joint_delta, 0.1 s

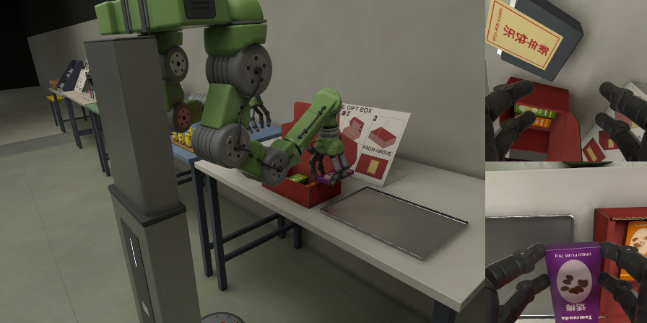R joints -7 -24 67 75 115 153 32, 451 -156 126, 5 -1 -100, 1 100 -1, 51, tips 18 -27 146, 18 40 146, -18 42 146, -18 -25 146. L joints 23 0 77 37 135 154 -64, 532 302 199, 8 -30 -95, 97 26 0, 66, tips 18 41 146, 18 -41 147, -18 -41 147, -18 41 147. Torso joints 733. Base. Camera -372 -832 598, 54 76 -36, 80 -60 -7

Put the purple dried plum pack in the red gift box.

R422536477488478521568485t500513497i500480497m500479497r500519494 L500500500501500500500501i500500500m500500500r500500500 B500500500
